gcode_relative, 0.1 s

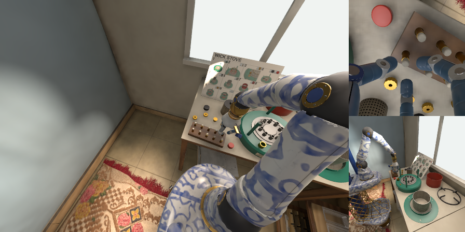R 422 18 877, 0 0 -100, 11 99 0, 30, tips 0 -23 147, 20 11 147, -20 11 147. Base. Camera -5 173 1519, 55 18 -81, 32 -95 0

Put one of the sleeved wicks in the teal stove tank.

G91 G1 X0.7 Y-1.0 Z-8.6 A0.0 B0.0 C0.0 S27.7
M100 (thumb) 0.0 3.0 0.0
M100 (index) -2.5 -1.2 -0.1
M100 (middle) 2.5 -1.2 -0.1
